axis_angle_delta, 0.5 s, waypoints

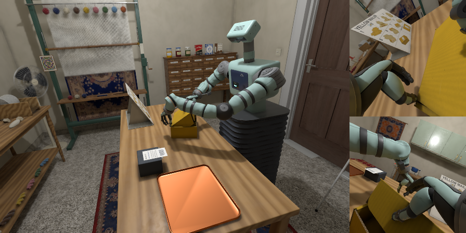R 446 -29 163, 37 41 -83, 92 -3 39, 62, tips 14 1 105, 17 73 105, 4 77 105. L 591 -22 90, -13 -3 -99, -55 84 5, 23, tips 5 -9 103, 17 -43 102, 4 -47 104. Base. Camera 788 999 576, -22 -90 -39, -96 26 -6

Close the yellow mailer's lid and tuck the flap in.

right position: -0.3 -0.1 -1.7; rotation: -0.04 -1.00 0.00 16.0; gripper: 5.7; thumb: -0.1 0.5 0.0; index: 0.0 0.0 0.0; middle: 0.0 -0.1 0.0
left position: -0.1 -0.3 -1.9; rotation: -0.97 -0.14 0.19 2.3; gripper: 0.6; thumb: 0.9 -1.8 -0.1; index: 0.0 0.2 0.0; middle: 0.0 0.3 0.0
base: 0.0 0.0 0.0
